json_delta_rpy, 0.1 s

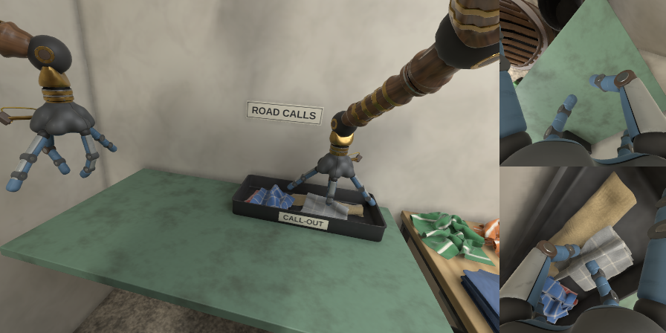R 826 -291 59, 6 0 -100, -100 5 -6, 22, tips 0 -21 179, 144 0 159, 0 21 179, -146 0 157. L 437 407 207, 0 0 -100, -4 100 0, 40, tips 0 30 179, 146 0 158, 0 -29 179, -146 0 157. Base. Camera -42 -196 485, 90 22 -36, 26 -96 6

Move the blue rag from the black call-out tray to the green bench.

{"right": {"position": {"x": 1.4, "y": -0.4, "z": 0.8}, "rotation": {"roll": 0.1, "pitch": -1.8, "yaw": 0.1}}}
